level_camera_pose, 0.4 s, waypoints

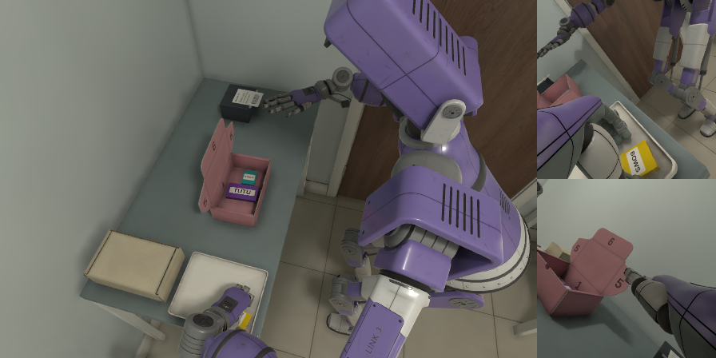R 60 833 812, -54 82 -19, -77 -57 -29, 29, tips 55 104 74, 26 141 100, 4 153 102, -18 145 97. L -78 910 197, 0 100 0, -47 0 -88, 50, tips 15 -14 124, 21 -79 126, 4 -79 125, -12 -80 122. Base. Camera 1670, 0 83 56, 100 1 0
R515708453446582481423443471029t500500500i500500500m500500500r500500500 L481728299500600500453500412050t500500500i500500500m500500500r500500500 B500500500

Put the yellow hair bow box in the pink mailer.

Rt500501500i501503496 L481730299500600500453500412050t500499500i500501500
